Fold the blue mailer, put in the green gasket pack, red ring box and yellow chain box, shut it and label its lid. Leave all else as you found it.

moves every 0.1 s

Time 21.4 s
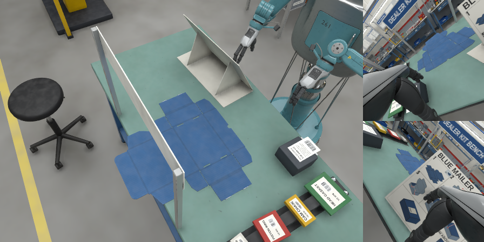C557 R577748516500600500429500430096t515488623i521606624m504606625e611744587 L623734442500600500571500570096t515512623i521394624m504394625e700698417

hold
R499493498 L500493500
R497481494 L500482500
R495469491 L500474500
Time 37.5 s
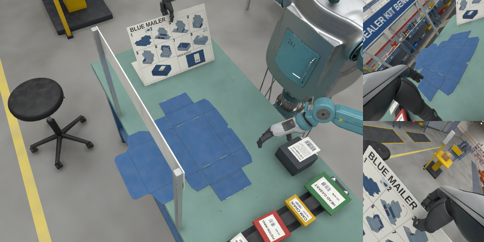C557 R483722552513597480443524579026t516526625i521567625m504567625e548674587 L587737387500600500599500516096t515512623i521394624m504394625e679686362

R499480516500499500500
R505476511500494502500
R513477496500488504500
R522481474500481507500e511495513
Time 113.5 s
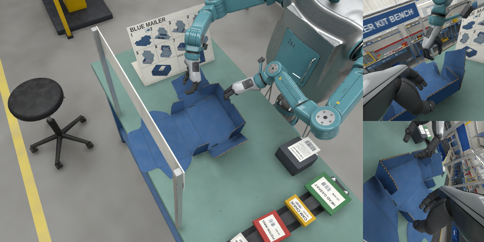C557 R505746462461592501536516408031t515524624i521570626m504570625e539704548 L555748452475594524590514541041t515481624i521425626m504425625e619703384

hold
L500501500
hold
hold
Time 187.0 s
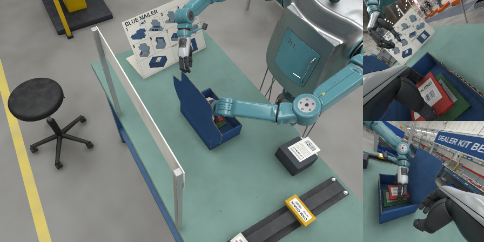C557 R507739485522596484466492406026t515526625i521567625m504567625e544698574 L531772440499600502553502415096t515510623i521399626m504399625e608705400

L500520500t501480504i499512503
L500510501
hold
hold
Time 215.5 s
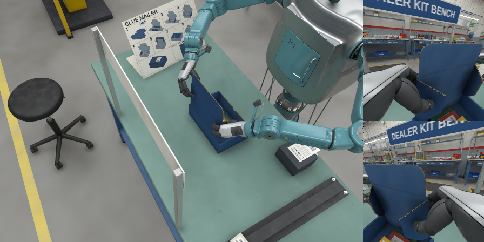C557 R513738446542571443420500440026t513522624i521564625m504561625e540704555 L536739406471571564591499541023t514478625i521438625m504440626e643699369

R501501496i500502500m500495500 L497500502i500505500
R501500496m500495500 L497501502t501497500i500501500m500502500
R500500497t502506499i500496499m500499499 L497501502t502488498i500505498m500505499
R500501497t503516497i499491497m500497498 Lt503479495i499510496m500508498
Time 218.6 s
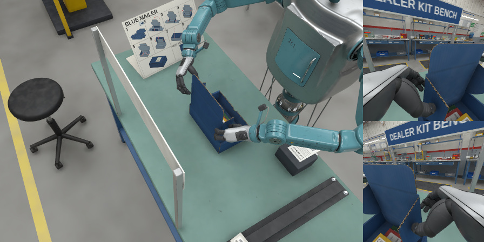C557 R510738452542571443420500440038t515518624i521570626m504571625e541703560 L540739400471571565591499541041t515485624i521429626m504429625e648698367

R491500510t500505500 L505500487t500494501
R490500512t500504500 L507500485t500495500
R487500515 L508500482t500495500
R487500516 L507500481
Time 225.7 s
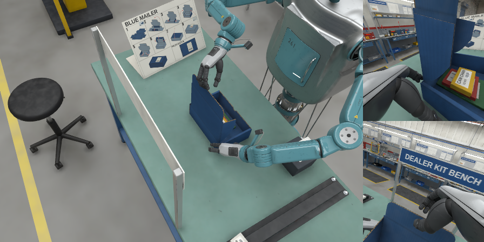C557 R526703426503588452416476451026t515526624i521567625m504567625e535684532 L546769399500582557600499500096t515512623i521397625m504393625e638712376

R499513493501500499500 L501504508
R500516492 L501506510
R500516491501499498500 L501506510
R500516491 L501505511
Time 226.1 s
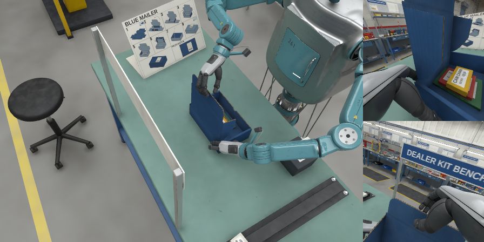C557 R526708423504589454416478450026t515526624i521567625m504567625e535686530 L546771402500582557600499500096t515512623i521397625m504393625e639713377

R499515492501500498500 L501504510
R500509495 L501503506
Li500497499
hold
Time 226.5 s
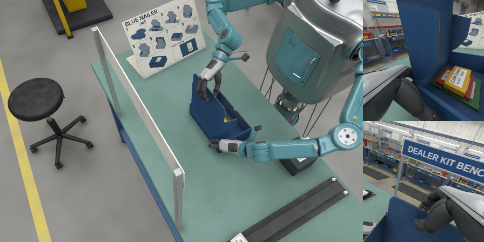C557 R526712421506589454416480450026t515526624i521567625m504567625e536688527 L546773405500582557600499501096t515512623i521396625m504393625e639713377

Li500497499
Li500498499
Rt500503500i500498500m500498500
Rt500505500i500496500m500496500
Ri500496500m500496500
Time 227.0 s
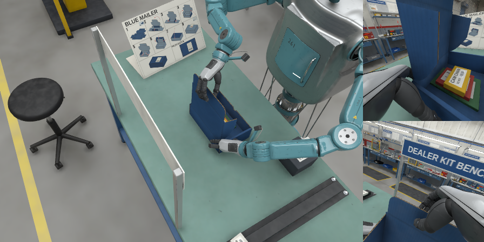C557 R526712421506589454416480450024t515528624i521566625m504566625e536688528 L546773405500582557600499500096t515512623i521395625m504393625e639714377

Rt500504500i500495500m500496500 Li500497499
Rt500504500i500495500m500496500 Li500496499
Rt500504500i500495500m500496500
Rt500504500i500495500m500495500 Li500499500
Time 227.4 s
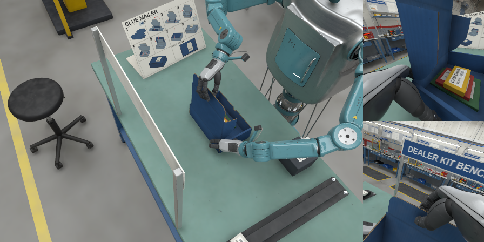C557 R526712421506589454416480450012t515533624i521559625m504561625e536688528 L546773405500582557600499500096t515512623i521394624m504393625e639714377

Rt500504500i500495500m500495500
Rt500505500i500495500m500495500
Rt500505500i500495500m500495500 Li500501500
Rt500505500i500495500m500495500
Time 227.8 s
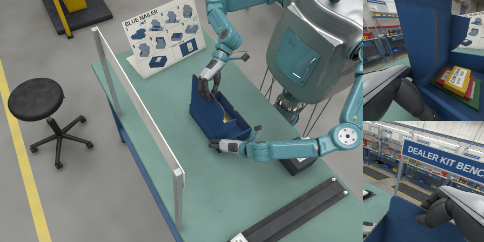C557 R526712421506589454416480450002t515537625i521554626m504555625e536688528 L546773405500582557600499500096t515512623i521394624m504393625e639714377

Rt500502499i500498499m499500500
Rt501511496i499493497m500499499
R500501500t502520492i499487494m500496497
Rt503526488i498483492m501493496
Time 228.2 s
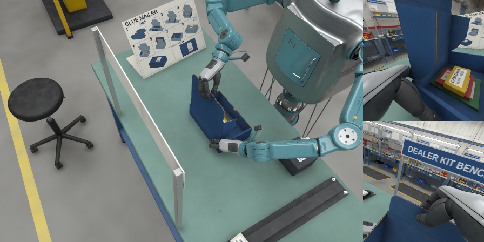C557 R526712421506589454416480450000t515540624i521553626m504553625e536688528 L546773405500582557600499500096t515512623i521395624m504393625e639714377

Rt503524489
Rt502524489i496482492m501493497
Rt500525489m500494497
hold
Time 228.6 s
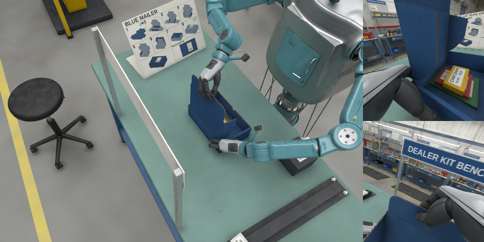C557 R526713421506589454416480450000t515540624i521552626m505552625e536688527 L547773405500582557600499500096t515512623i521394624m504393625e639714377

Rt503524489
hold
R501501502498500505500
R505502504495501513500
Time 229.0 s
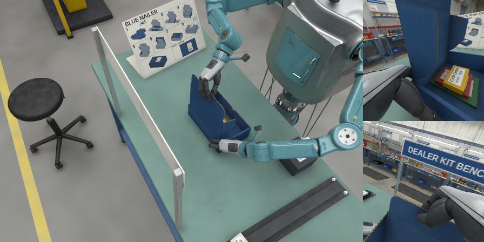C557 R526712421504588453416477450000t514540624i518552626m504552625e536689528 L546773405500582557600499500096t515512623i521394624m504393625e639713377

R508502505493502519500
R509503504493502521500
R509504504493502522500e503514502
R509505504493503522500e504515500
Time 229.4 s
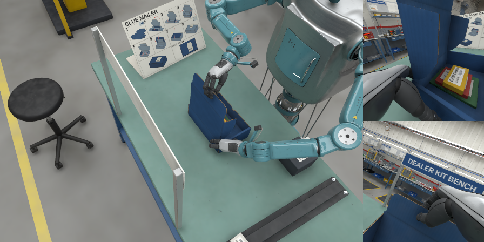C557 R529713423477581445426449456000t515540624i518553626m504552625e537694530 L546773405500582557600499500096t515512623i521394624m504393625e639713377

R510505504493504522500i501481491e505518497 Li500501500
R509506503493505521500e507520495 Li500503501
R508507501493505521500e508519492 Li500504501
R507507500493505522500t500523489e509518490 Li500505501
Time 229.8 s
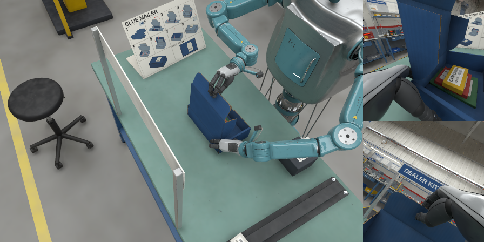C557 R531714424454566441440428466000t517540624i521553626m504553625e539702529 L546772405500582557600499501096t515512623i521396624m504393625e639713377

R505508499493506522500e510518489 Li500505501
R503508499492506522500e511518488 Li500506502
R502508499491505522500e511517488 L501500501500500500500i500508502
R502508499490504522500e511516488 Li500509502
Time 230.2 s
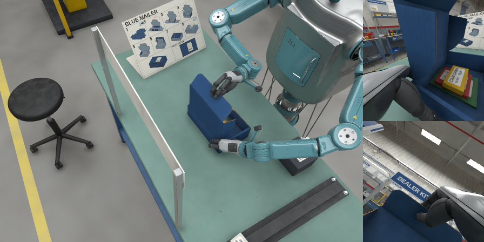C557 R532716425431539439465408480000t518540624i522553625m504553625e543709525 L546772405500582557600499501096t515512623i521398625m504393625e639713377

R504510500489503521500t498524490i498482492e512516487 L501501501
R507512502489502521500e513516487 Li501508502
R508514504490502519500e513515489 Li501509502
R508516505492501514500i502481491m501493496
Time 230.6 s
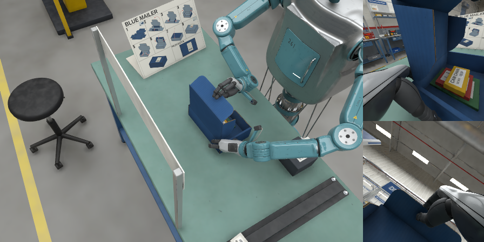C557 R534719425423513437489401494000t516540624i517553625m504553625e548715520 L546772405500582557600500501096t515512623i521402626m504393625e639714377

R506513504495501509500
Rt499522490i502480490m501491495
R500504499
R500503499500500500500 Li500507501
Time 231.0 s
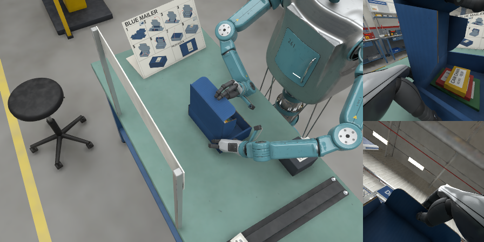C557 R536722427422500438500400500000t517542624i521554626m505554625e550718519 L546772405500582557600500501096t515512623i521403626m504393625e639714377

Rt497520491i498481491
hold
hold
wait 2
R504507501502500498500t497516493i498486494m500492496
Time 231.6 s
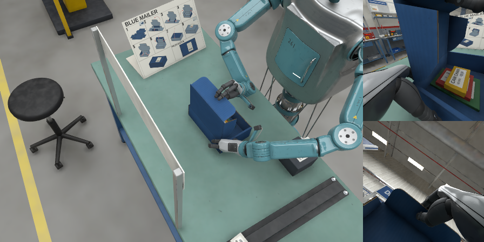C557 R536722427422500438500400501000t517542624i522553626m505554625e550718519 L546772405500582557600500501096t515512623i521404626m504393625e639714377

R508511503503500496500t499505498i499495498m500497499
R509515504504500494500t500499500i500501500m500501500 Li500506501
R507517503505500493500t500499500i500501500m500501500
R506518502507500490500t500498500i500501500m500501500
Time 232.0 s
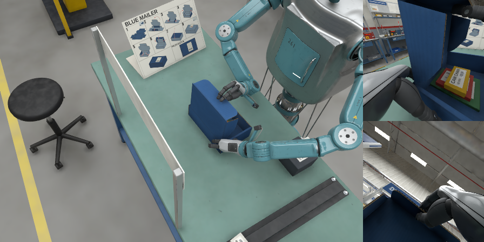C557 R539728429422510438491401495002t517540624i522557626m506558626e551720521 L546772405500582557600500501096t515512623i521405626m504393625e639714377

R505518501508500488500t500497500i500500499m500501499
R502517500508500487500t500494500i500504499m500503499e499500504
R500514499508499487500t499487500i500510498m499507498
R501502500509498485500t499484500i499512498m499507497
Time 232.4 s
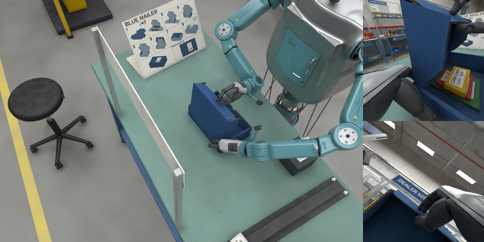C557 R540734429426530440474405485022t516530624i522565625m505571627e551721523 L546772405500582557600500501096t515512623i521405626m504393625e639713377

R503487501509496483500t499487500i499511498m498504496
R502477502509495482500t499496500i499503500
R499473500508494481500t500501500i500498501m499498498e483478511
R494473498507494481500t500503500m500497499e484475508
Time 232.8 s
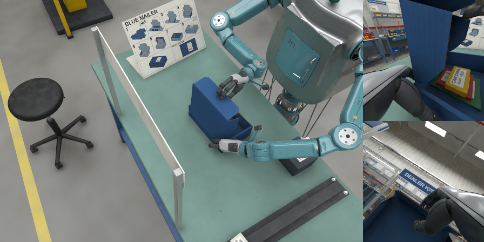C557 R541725429442555440451418471034t515523624i521571625m503572623e545714529 L546773405500582557600500501096t515512623i521408627m504393625e639714377

R492474497506495483500m500497500e486475506 Li500502500
R502475502504497488500m500498502e491482504
R512475508502498492500e494487502 Li500501500
R507471509504497486500e491481505
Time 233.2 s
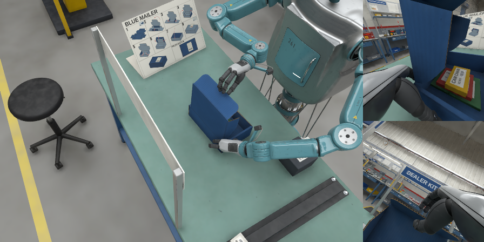C557 R543715431456568441439430464030t515524624i521569625m504570625e541706531 L546773405500582557600499501096t515512623i521407627m504393625e639713377

R496467507506496478500m501499500e488472509 Li500500501
R488473504507495473500
R484484502508496471500 L500500500
R479496499509498471500 Li500500499
